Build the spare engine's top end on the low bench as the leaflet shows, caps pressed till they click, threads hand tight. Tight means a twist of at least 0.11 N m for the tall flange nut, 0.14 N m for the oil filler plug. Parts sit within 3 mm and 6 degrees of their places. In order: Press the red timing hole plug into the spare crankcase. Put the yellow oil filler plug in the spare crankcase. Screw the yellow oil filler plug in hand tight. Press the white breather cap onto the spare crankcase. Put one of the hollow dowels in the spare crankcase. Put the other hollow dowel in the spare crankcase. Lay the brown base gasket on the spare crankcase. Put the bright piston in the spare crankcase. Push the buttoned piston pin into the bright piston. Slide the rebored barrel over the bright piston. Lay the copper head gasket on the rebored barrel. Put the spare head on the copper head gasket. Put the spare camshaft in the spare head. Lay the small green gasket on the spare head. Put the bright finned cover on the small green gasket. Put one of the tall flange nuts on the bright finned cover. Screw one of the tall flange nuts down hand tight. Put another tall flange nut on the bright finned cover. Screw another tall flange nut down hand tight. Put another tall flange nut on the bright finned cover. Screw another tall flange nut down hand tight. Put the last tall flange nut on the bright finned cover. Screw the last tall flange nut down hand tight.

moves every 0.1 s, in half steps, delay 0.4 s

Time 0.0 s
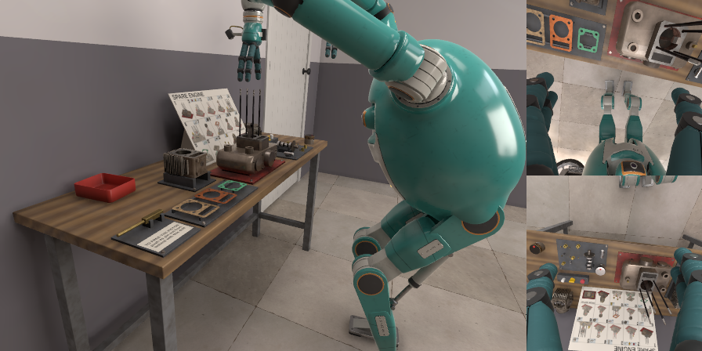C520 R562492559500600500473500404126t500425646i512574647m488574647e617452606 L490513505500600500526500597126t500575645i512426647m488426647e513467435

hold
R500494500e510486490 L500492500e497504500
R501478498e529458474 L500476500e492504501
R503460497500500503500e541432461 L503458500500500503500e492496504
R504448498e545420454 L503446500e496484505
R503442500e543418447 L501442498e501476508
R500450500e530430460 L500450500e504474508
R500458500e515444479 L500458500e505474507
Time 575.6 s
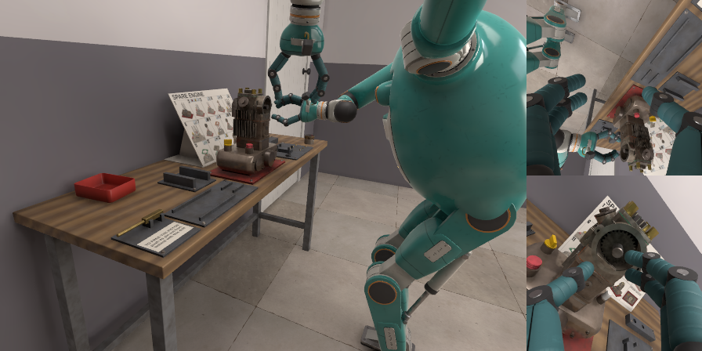C520 R514540531409500541532436570029t500472646i512518647m488517647e591541578 L519519433500597525400500501063t500541645i512461647m488461647e560459356

Rt500507498i500495498m500495498
Rt500499501i500504501m500504501
R488500506t500500501
R473500511499500502500
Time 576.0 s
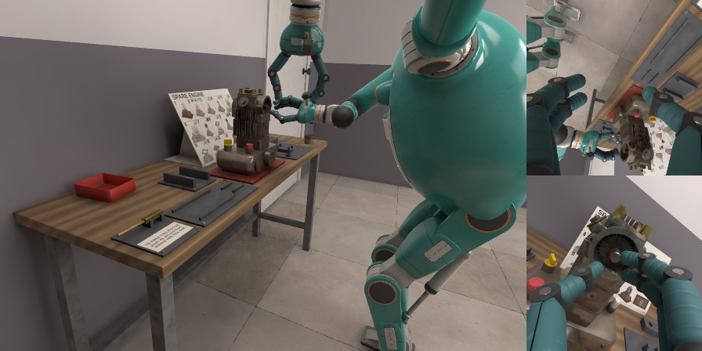C520 R513539531409497541535440572013t500482644i512512645m488512646e592542577 L519519433500597525400500501063t500541645i512461647m488461647e560459356

R470500512
R477500510
R482500506
R484500507e493490505
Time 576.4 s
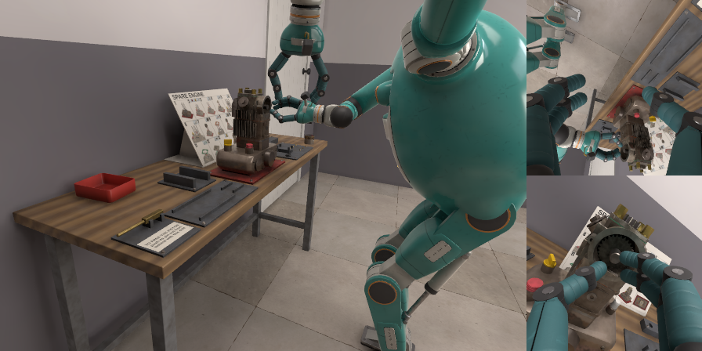C520 R510539533409497541535441573015t500483645i512515646m488515646e592542578 L519519433500597525400500501063t500541645i512461647m488461647e560459356

R488500506
hold
hold
hold
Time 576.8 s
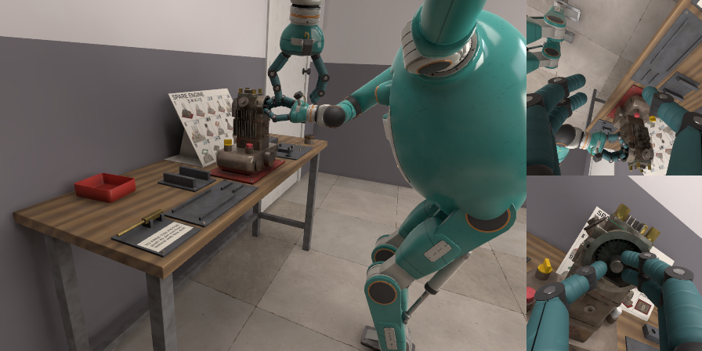C520 R506539534409497541535441573015t500483646i512515646m488516646e591541578 L519519433500597525400500501063t500541645i512461647m488461647e560459356

R500500500t500502500i500498500m500498500
Rt500505500i500496500m500496500
Rm500495500
Rt500505500i500496500m500495500
Rt500501500i500500501m500499500
Rt500506497i500496498m500496498
Rt500513494i500490496m500491496
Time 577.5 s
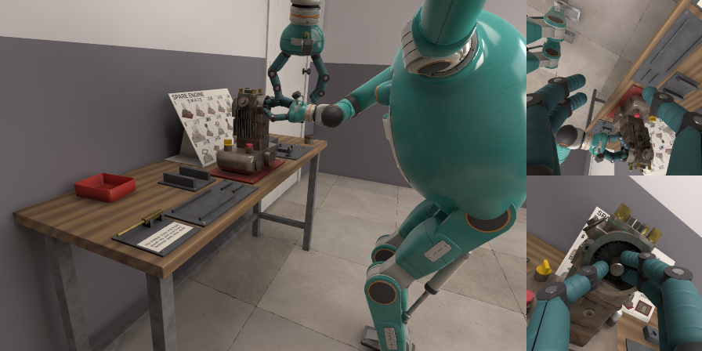C520 R505539535409497541535441573011t500486645i512514646m488514646e590540578 L519519433500597525400500501063t500541645i512461647m488461647e560459356

Rt500519490i500486493m500486493
Ri500487494
Ri500487494m500487495
hold
hold
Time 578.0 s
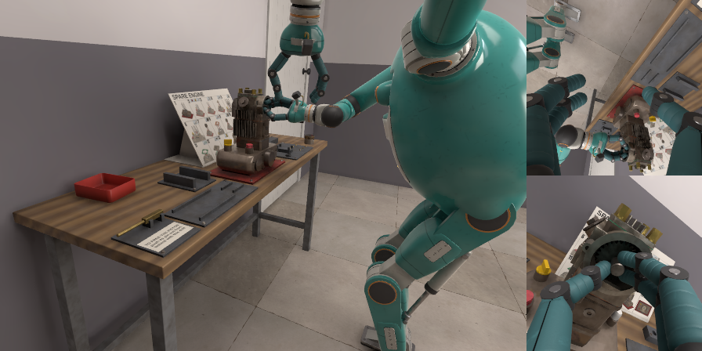C520 R505540535409497541535441573006t500489645i512511646m488512646e590540578 L519519433500597525400500501063t500541645i512461647m488461647e560459356

R500498500492500504500m500488495
R500498500482500509500
R498498499478500511500
R498500499478498511500
R497498500478498511500e504506498
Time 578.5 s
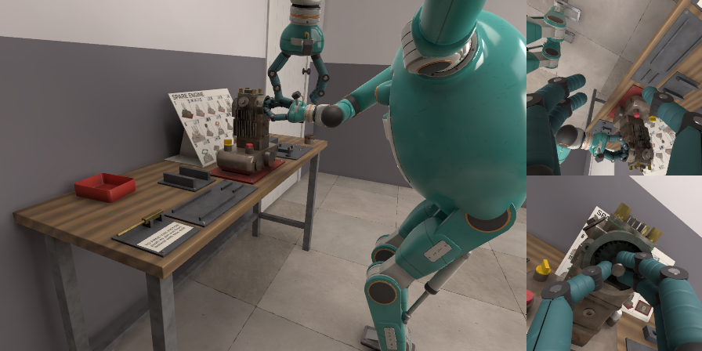C520 R505540535409497541535441573003t500490644i512511646m488510646e591541578 L519519433500597525400500501063t500541645i512461647m488461647e560459356

R497498500480500509500
R498498499488500506500
R500500500
hold
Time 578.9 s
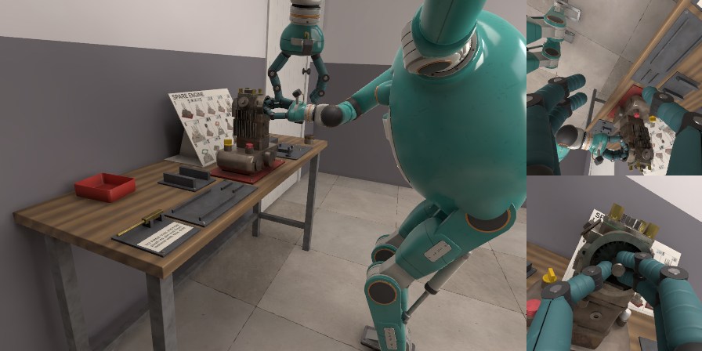C520 R505539535409497542539456581003t500490644i512511646m488510646e592543577 L519519433500597525400500501063t500541645i512461647m488461647e560459356

hold
Rt500513494i500490496m500491496
R500500500503500500500t500504498i500497499m500497499
Rt500499500i500501500m500501500
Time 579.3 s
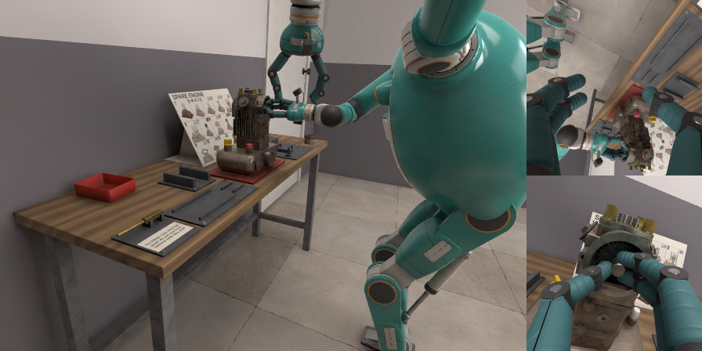C520 R505539535409497542540464584003t500490644i512511646m488510646e593544576 L519519433500597525400500501063t500541645i512461647m488461647e560459356

Rt500498500i500502500m500502500
Rt500497500i500503500m500504500
R500498500501500498500
hold
R501500498
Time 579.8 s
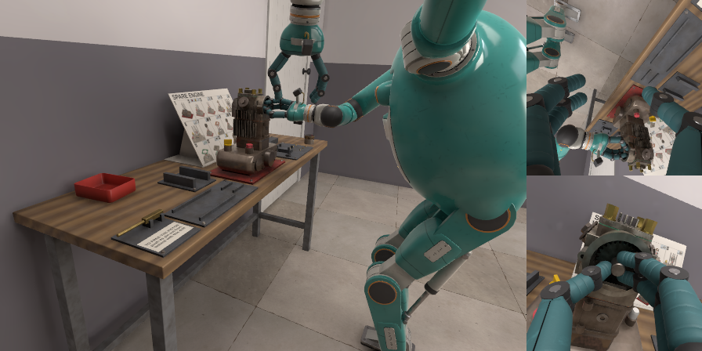C520 R505539535409496542540463584005t500489645i512512646m488510646e593544576 L519519433500597525400500501063t500541645i512461647m488461647e560459356

R504502498499500502500i500499500
R508502496
R518500491497500500500e513518493
R530500485t500499500i500501500e524530486
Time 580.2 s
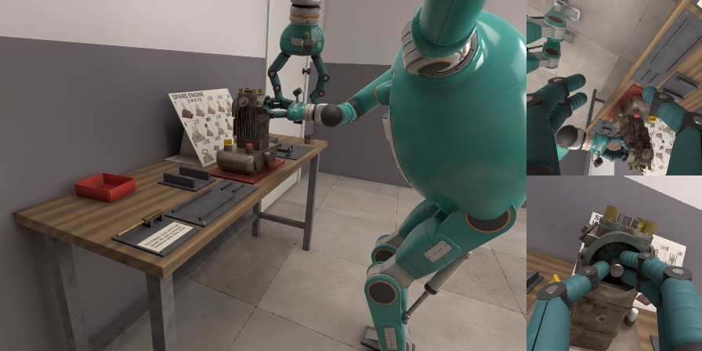C520 R505539535409497542540462584011t500486645i512514646m488514646e593544576 L519519433500597525400500501063t500541645i512461647m488461647e560459356

R546502478t500498500m500501500
R558500472
R558500472m500501501e528532481
R550500476t500499501i500501501e533534478
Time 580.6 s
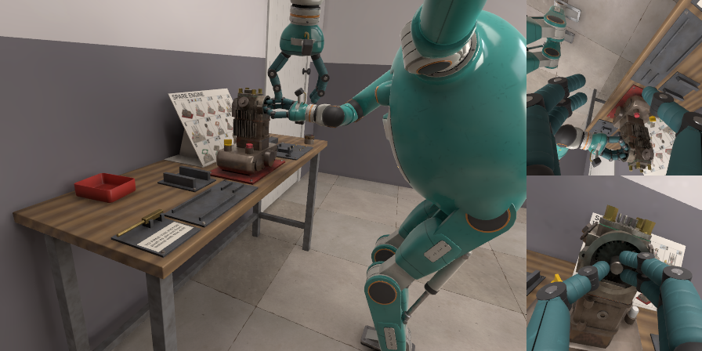C520 R507539533409497542540464584011t500486645i512514646m488514646e595547575 L519519433500597525400500501063t500541645i512461647m488461647e560459356

R530500485e524524483
hold
hold
hold
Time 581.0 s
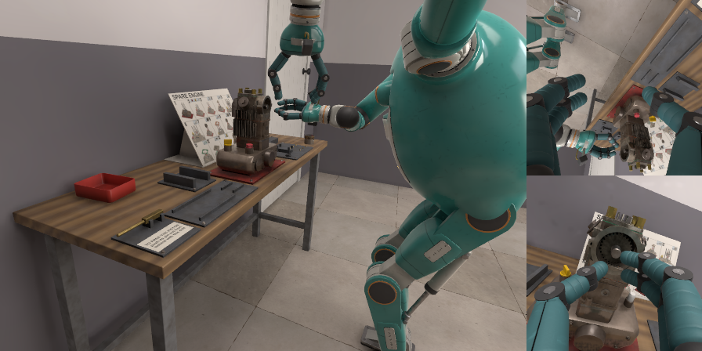C520 R519539528409497542540464584014t500484645i512515646m488515646e602554571 L519519433500597525400500501063t500541645i512461647m488461647e560459356

hold
hold
hold
hold
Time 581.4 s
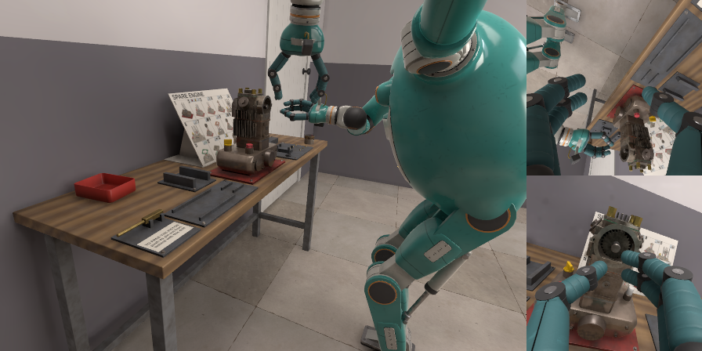C520 R522539527409497542540464584015t500483646i512516647m488515647e603555570 L519519433500597525400500501063t500541645i512461647m488461647e560459356

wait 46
R524500502t500496500i500503500m500504500
R547502505t500488500i500512500m500512500e540518504
R556502507t500480500i500520500m500520500e556526501
R551500507t500475500i500525500m500525500e550520502
R530498504t500480500i500521500m500521500
Rt500488499i500513499
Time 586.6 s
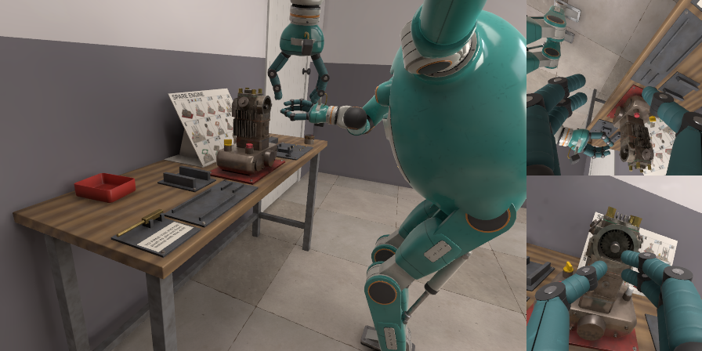C520 R525539527409497542540464584018t500482646i512517647m488517647e607557571 L519519433500597525400500501063t500541645i512461647m488461647e560459356

hold
hold
R500500500i500501500
hold
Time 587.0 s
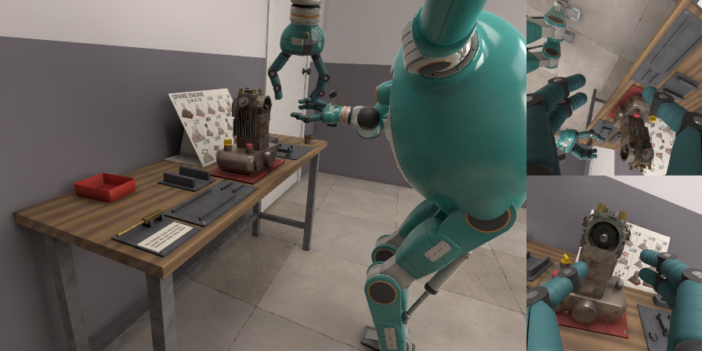C520 R533539528409497542540464584068t500456646i512542647m488542647e613559571 L519519433500597525400500501063t500541645i512461647m488461647e560459356

hold
hold
hold
hold
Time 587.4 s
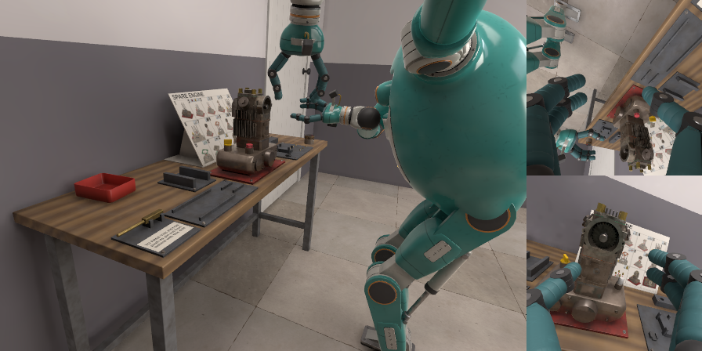C520 R533539528409497542540464584075t500454645i512545646m488545647e613559571 L519519433500597525400500501063t500541645i512461647m488461647e560459356

hold
hold
hold
hold
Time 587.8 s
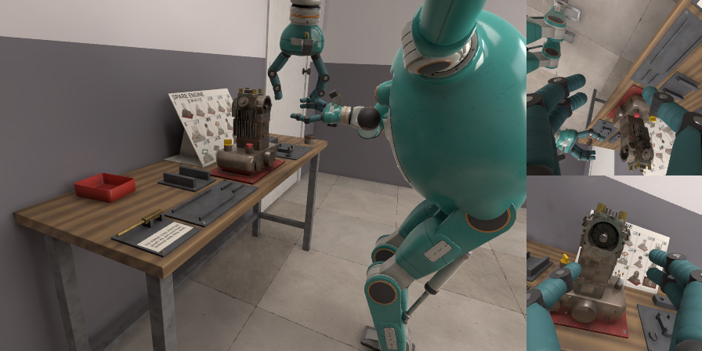C520 R533539528409497542540464584075t500454645i512546647m488545647e613559571 L519519433500597525400500501063t500541645i512461647m488461647e560459356

done
